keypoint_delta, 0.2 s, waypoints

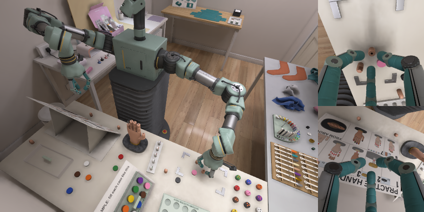R -350 522 578, 0 100 1, 83 0 -56, 23, tips 0 -20 146, 17 10 146, -17 10 146. L 284 785 312, 0 100 0, -1 0 -100, 28, tips 0 21 146, 19 -11 147, -19 -11 146. Base. Camera 844, 4 73 68, 100 -6 0

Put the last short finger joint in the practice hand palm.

R500500500504500498496500503t500500500i500500500m500500500 L497512500500500495500500504t500500500i500500500m500499500 B500500500
